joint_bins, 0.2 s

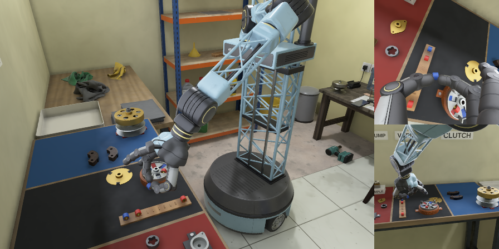R joints -58 77 -50 68 36 32 104, 898 412 82, 51 -18 -84, 5 -97 23, 7, tips 0 -18 158, 30 104 172, 0 12 161, -30 102 173. Torso joints 659. Camera 1139 997 616, -48 -74 -47, -83 55 -2

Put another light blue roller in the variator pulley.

145 109 154 142 132 130 94 0 128 128 128 128 128 128 128 128 128 128 128 128 128
